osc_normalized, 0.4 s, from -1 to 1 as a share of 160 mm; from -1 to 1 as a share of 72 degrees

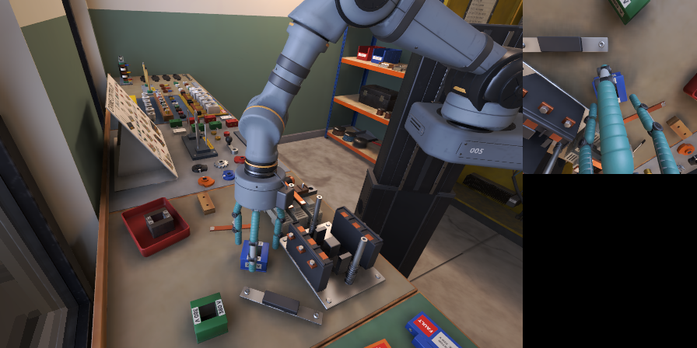R 316 -465 883, 12 0 -99, 54 -84 6, 87. Base. Camera 712 -408 1345, -83 -11 -54, -16 99 4

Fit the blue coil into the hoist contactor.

[0.000, 0.000, 0.000, 0.000, 0.000, 0.000, 0.12, 0.000, 0.000, 0.000]
